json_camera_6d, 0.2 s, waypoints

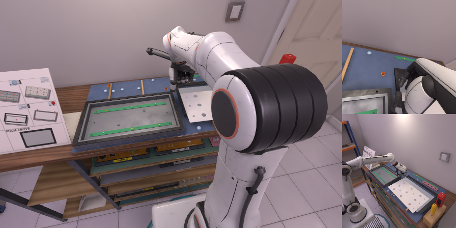R 23 -130 788, -11 76 64, 36 -57 74, 3, tips 24 49 154, 26 85 157, 9 62 105, -14 57 94, -30 55 84. Base. Head -11 46. Camera 538, 0 -70 -72
{"arm": {"position": [0.023, -0.130, 0.788], "rotation": [-0.928, -0.306, 0.212, 0.357, -0.569, 0.741], "gripper": 0.003, "thumb": [0.024, 0.049, 0.154], "index": [0.026, 0.085, 0.157], "middle": [0.009, 0.062, 0.105], "ring": [-0.014, 0.057, 0.094], "little": [-0.030, 0.055, 0.084]}, "base": [0.000, 0.000, 0.000], "head": [-0.200, 0.801]}

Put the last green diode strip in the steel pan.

{"arm": {"position": [0.056, -0.158, 0.816], "rotation": [-0.889, -0.369, 0.270, 0.446, -0.569, 0.691], "gripper": 0.003, "thumb": [0.024, 0.049, 0.155], "index": [0.025, 0.085, 0.157], "middle": [0.009, 0.062, 0.105], "ring": [-0.014, 0.057, 0.094], "little": [-0.030, 0.056, 0.084]}, "base": [0.000, 0.000, 0.000], "head": [-0.199, 0.800]}
